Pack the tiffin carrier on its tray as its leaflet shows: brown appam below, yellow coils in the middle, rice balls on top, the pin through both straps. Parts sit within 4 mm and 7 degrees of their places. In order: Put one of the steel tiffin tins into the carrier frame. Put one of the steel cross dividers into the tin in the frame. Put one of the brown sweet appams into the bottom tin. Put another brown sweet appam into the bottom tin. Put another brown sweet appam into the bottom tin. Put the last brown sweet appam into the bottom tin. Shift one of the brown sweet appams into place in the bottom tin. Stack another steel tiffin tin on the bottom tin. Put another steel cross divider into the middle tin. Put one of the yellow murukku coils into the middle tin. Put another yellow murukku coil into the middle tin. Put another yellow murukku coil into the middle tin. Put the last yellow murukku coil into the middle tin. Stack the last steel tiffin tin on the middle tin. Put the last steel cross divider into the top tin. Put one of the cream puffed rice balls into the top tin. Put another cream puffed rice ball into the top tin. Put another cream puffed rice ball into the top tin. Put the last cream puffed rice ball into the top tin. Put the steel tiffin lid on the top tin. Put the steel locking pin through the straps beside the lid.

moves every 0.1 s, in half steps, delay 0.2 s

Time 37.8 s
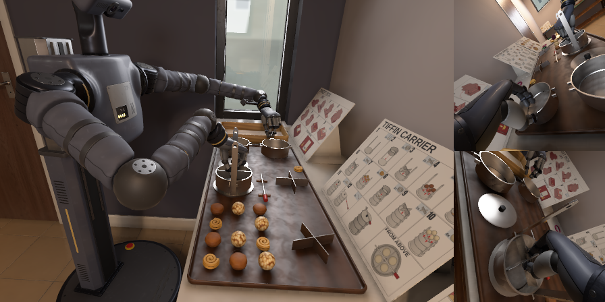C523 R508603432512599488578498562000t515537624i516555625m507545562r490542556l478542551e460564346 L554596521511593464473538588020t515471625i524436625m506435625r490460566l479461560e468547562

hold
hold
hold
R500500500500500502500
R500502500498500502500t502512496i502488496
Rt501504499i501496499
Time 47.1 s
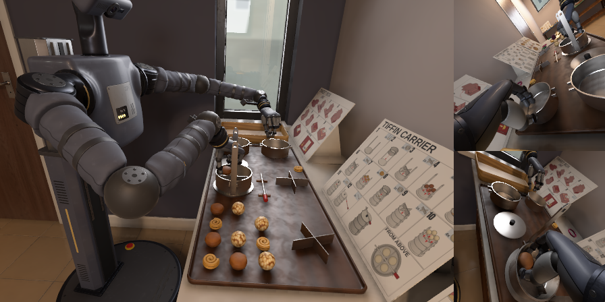C523 R502600438496599510574496567023t515519625i515571626m506544567r490541560l478540554e457565343 L554596521511593464473538588020t515471625i524436625m506435625r490460566l479461560e468547563

Rt500495500i500507500m500500502r500500502l501500501
Rt500498500m500499505l500500502
Rm500500506
Ri500500499r500500502l500500502
Rm500500503
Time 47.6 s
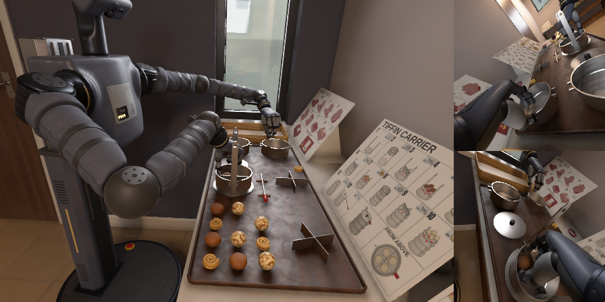C523 R502600438496599510574496567030t515515625i515578626m506543570r490541561l478540555e457565343 L554596521511593464473538588020t515471625i524436625m506435625r490460566l479461560e468547563

Rr500500502l500500502
Rr500500502
Rl500500502
Rr500500502
hold
Rr500499501l501499501
hold
R500494500
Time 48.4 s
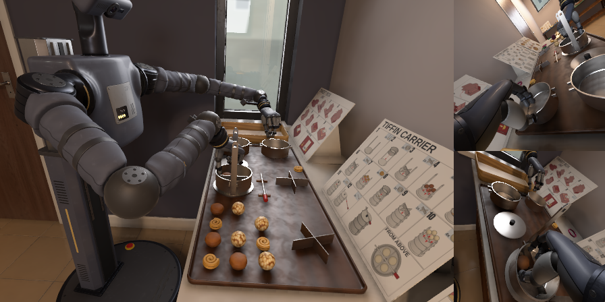C523 R502600438496599510574496567029t515516625i515577625m506543574r490540566l479540559e457565343 L554596521511593464473538588020t515471625i524436625m506435625r490460566l479461560e468547563

R500468500
R500436500
R500408500
R500394500
R500388500
R495396493e516436499
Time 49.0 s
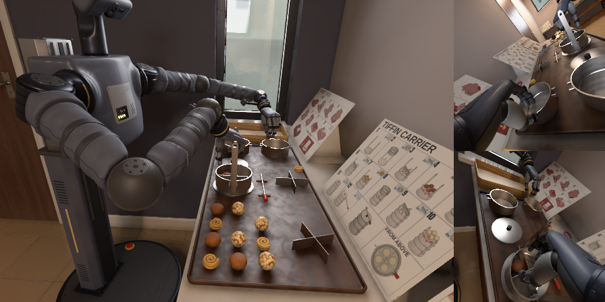C523 R502585438496599510574496567029t515516625i515577625m506543574r490540566l479539559e461556343 L554596521511593464473538588020t515471625i524436625m506435625r490460566l479461560e468547563

R472428469498504500500
R448466439498508498500
R445502417498510498500
R459526404498510498500
R475542401496510499500
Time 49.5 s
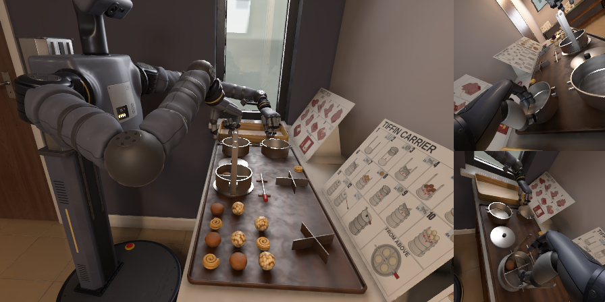C523 R495567430497600509577496564029t515516625i515577625m506543574r490540566l479539559e456547334 L554597521511593464473538588020t515471625i524436625m506435625r490460566l479461560e468547562

R484548403496510499500
R492550404496510499500
R496552403498508498500
R500554404498508498500
R504556404496510499500
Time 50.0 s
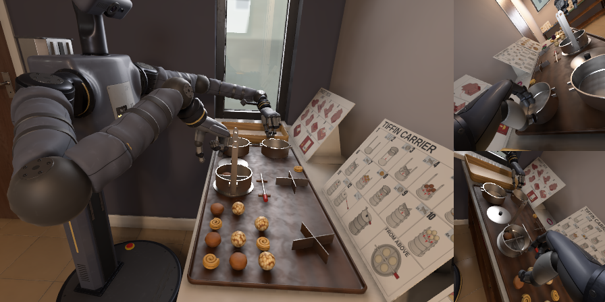C523 R490578404500600506582497557029t515516625i515577625m506543574r490540566l479539559e431551316 L554596521511593464473538588020t515471625i524436625m506435625r490460566l479461560e468547563

R506556405496510499500
R509556407496510499500
R509556411497510496500
R508554413497508496500
R507544429498506498500
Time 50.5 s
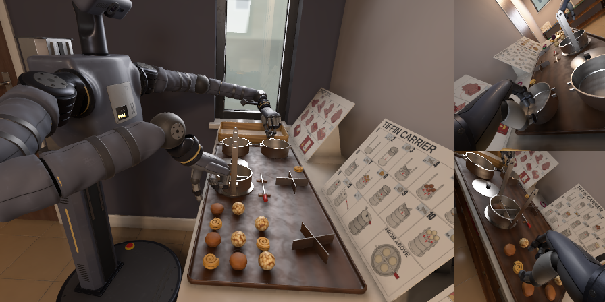C523 R492593378502600503587497549029t515516625i515577625m506543574r490540566l479539559e410550309 L554596521511593464473538588020t515471625i524436625m506435625r490460566l479461560e468547563

R505530450498506500500
R503516475
hold
hold
hold
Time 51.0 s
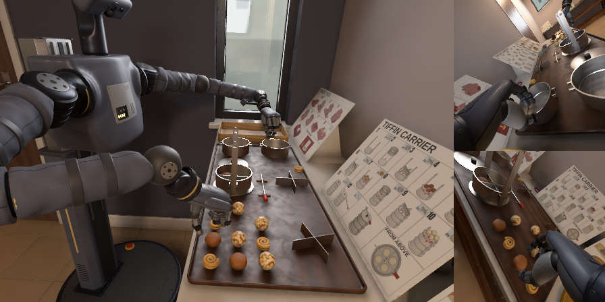C523 R493602364503600502589497545029t515516625i515577625m506543574r490540566l479539559e404548308 L554596521511593464473538588020t515471625i524436625m506435625r490460566l479461560e468547563

R500498500
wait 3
R500518500
R502534500
R502538502e506506501
R502532502
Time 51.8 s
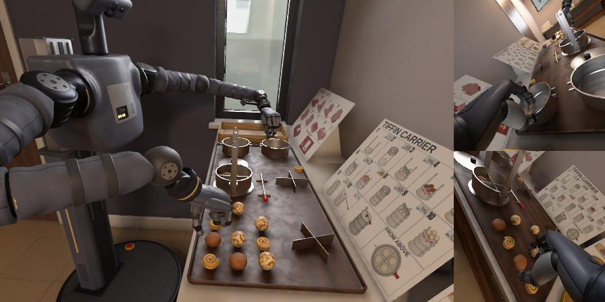C523 R493604364503600502589497545029t515516625i515577625m506543574r490540566l479539559e404550308 L554596521511593464473538588020t515471625i524436625m506435625r490460566l479461560e468547563

R502518500
hold
hold
Rt500505500i500497500
Ri500496500
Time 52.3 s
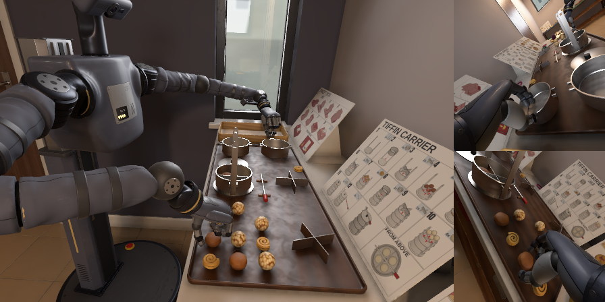C523 R494610364503600502589497545029t515516625i515577625m506543574r490540566l479539559e405550308 L554596521511593464473538588020t515471625i524436625m506435625r490460566l479461560e468547563

Rt500505500i500496500
Rt500505500i500496500
Rt500505500i500496500
Rt500501499i500500501
Rt500504499i500496500m500500499r500500499l500500499
Rt501505499i501494499m500500497r500500497l500500497
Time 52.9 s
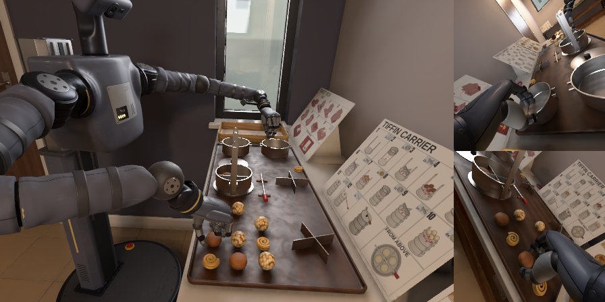C523 R494609364503600502589497545021t515522625i515573625m506543574r490540566l479539559e405550308 L554596521511593464473538588020t515471625i524436625m506435625r490460566l479461560e468547563

Rt501506499i501493498m500500497
Rm500500497r500500497l500500497
Rt500507499i500494499m500500497r500500497
Rm500500497l500501498
Rm500500497r499501498
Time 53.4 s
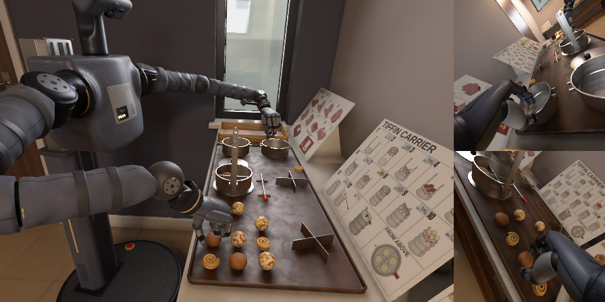C523 R494609364503600502589497545020t515522624i516572625m506543570r491540562l479539556e405550308 L554596521511593464473538588020t515471625i524436625m506435625r490460566l479461560e468547563

hold
R500492500
R500482500m500501499r500501499l500500499
R500474500
R499466504500502500500
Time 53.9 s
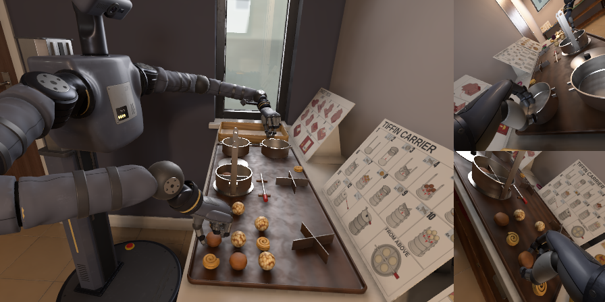C523 R494608364503600502589497545020t515523624i515572625m506543567r490541560l478540554e405550308 L554596521511593464473538588020t515471625i524436625m506435625r490460566l479461560e468547563

R499454525500512500500
R499444549500526500500
R500446563498534500500
R501450567498536500500
R501454567500538500500
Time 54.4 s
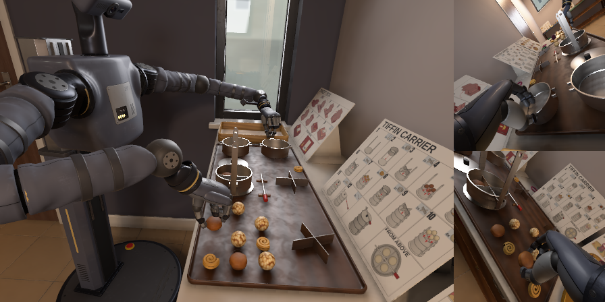C523 R493597371503600501594497533020t515523624i515572625m506544566r490541559l478540553e411550309 L553596521511593464473538589020t515471625i524436625m506435625r490460566l479461560e468547563

R501456567500538500500
R499458567500538500500
R499458567500538500500
R499456569500536500500e613502568
R499456569500536500500e612480574
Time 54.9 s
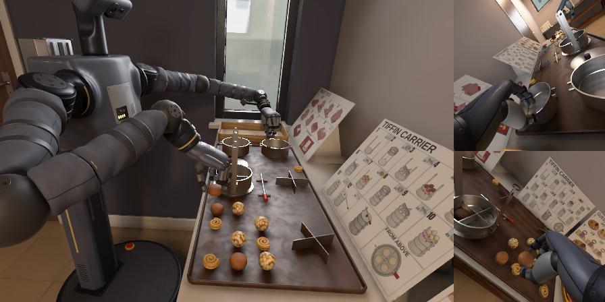C523 R493585389504600500600496499020t515523624i515572625m506544566r490541559l478540553e435556319 L554596521511593464473538589020t515471625i524436625m506435625r490460566l479461560e468547563

R501458567498538500500e608456577
R502460565498538502500e599436583
R502460565500538502500e585410582
R504460564500538500500e568382579 Le500498500
R506460562500538500500e552374582
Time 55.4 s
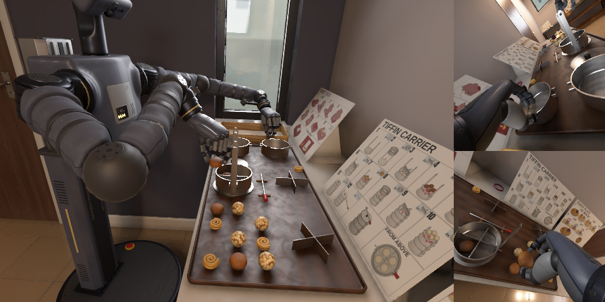C523 R494574407503600499594497466020t515523624i515572625m506544566r490541559l478540553e462543340 L554597521511593464473538589020t515471625i524436625m506435625r490460566l479461560e468547563

R507460560500538500500e537384587
R515462556500536500500e525404587
R520474551500536500500e517428578
R527514534502528500500e509456559
R530558517502520500500e506478540
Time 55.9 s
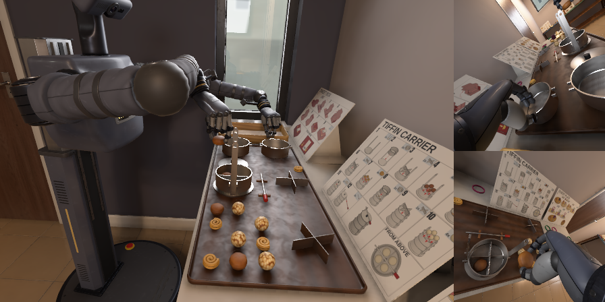C523 R496564423503600497577496436020t515523624i515572625m506544566r490541559l478540553e472515363 L554596521511593464473538589020t515471625i524436625m506435625r490460566l479461560e468547563

R521588504502512502500e504486530
R510600500e507502527
R504604499500502500500e514532518
R500598500e516548517
R500580500
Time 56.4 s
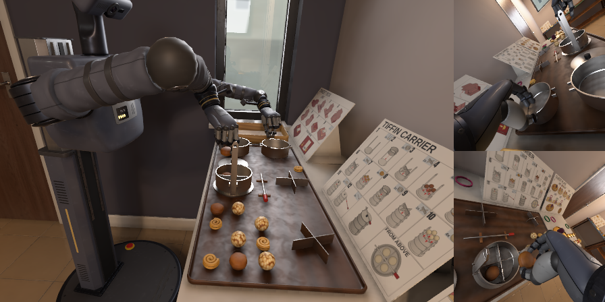C523 R501583427502600497567497426020t515523624i515572625m506544566r490541559l478540553e474514371 L554596521511593464473538589020t515471625i524436625m506435625r490460566l479461560e468547563

R500556500
R500536500
R498524500
R500512500
hold
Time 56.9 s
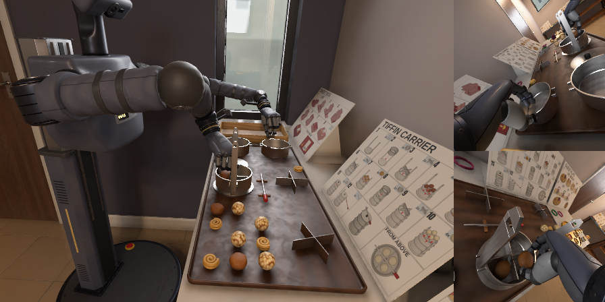C523 R502600427502600497567497426020t515523624i515572625m506544566r490541559l478540553e476523373 L554596521511593464473538588020t515471625i524436625m506435625r490460566l479461560e468547563

hold
hold
hold
R496498501t500504499i501495499m500500501
Ri501496500r500500501l501500501
Rt500503500m500499502
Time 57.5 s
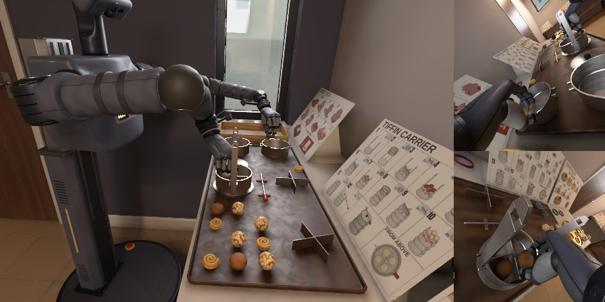C523 R501600427502600497567497426021t515523624i515572625m506544566r490541559l478540553e476523373 L554596521511593464473538588020t515471625i524436625m506435625r490460566l479461560e468547563

R498498500t500502500i500498500r500500501
Rt500501500i500499500m500501500l499500500
Rt500499500i500501500m500501499r500500499l499500499
R500500500t500498500i500502500l500500499
Rt500497500i500503500
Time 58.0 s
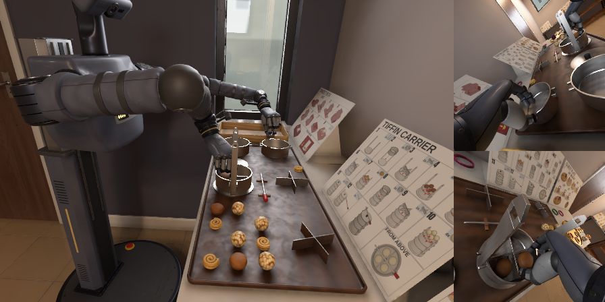C523 R501600427502600497567497426022t515521625i515573626m506545567r490541560l478540554e476523373 L554596521511593464473538588020t515471625i524436625m506435625r490460566l479461560e468547563

Rt500495500i500504500m500499502r500500502l501500501
R500500500m500499504l501499504
Rm500499505
Rm500500504r500500502l500499504
Rm500500503r500500502l500500502
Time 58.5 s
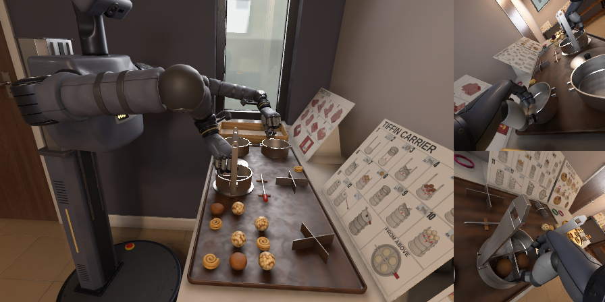C523 R501600427502600497567497426029t514516625i515577626m506543571r490541561l479539557e476523373 L554596521511593464473538588020t515471625i524436625m506435625r490460566l479461560e468547563

Rr500500502l500500502
Rr500500502
hold
Rr500499501
Rr500499501
hold
Rt501499500
R500494500
R500466500
R500432500
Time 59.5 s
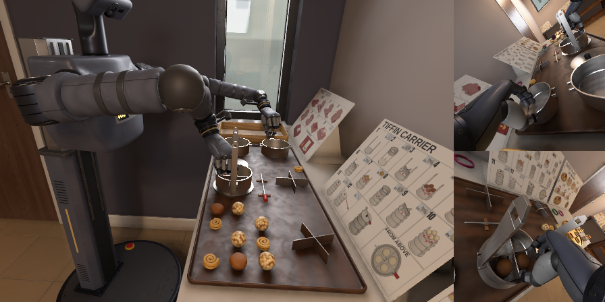C523 R501600427502600497567497426029t515516625i515577626m506543574r490540565l478539559e476523373 L554596521511593464473538588020t515471625i524436625m506435625r490460566l479461560e468547563

R500406500e486442488
R498394498e481434487
R500388500e474420493
R500388498500498500500r500500501e467412496
R500390490498492500500t500501500e466428482
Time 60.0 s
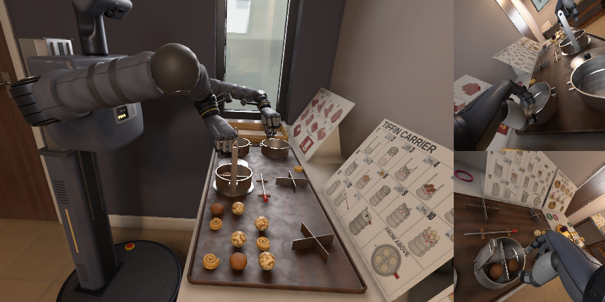C523 R501579427502600497567497426030t515515624i515577626m506543574r490540565l478539559e472508371 L554596521511593464473538588020t515471625i524436625m506435625r490460566l479461560e468547563

R501400475496486501500e471458463
R504432456492476500500
R506464444490466500500
R505488440490462500500
R504498438490462500500
